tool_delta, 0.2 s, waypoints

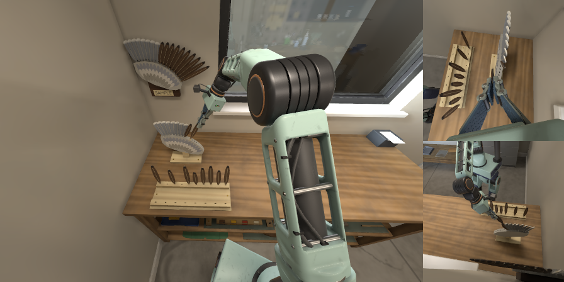R -57 429 549, -43 90 2, -31 -17 94, 2. Base. Head 24 45. Camera 737, 0 71 71, 100 0 0

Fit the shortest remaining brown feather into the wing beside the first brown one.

R493531510499504496498 B500499500
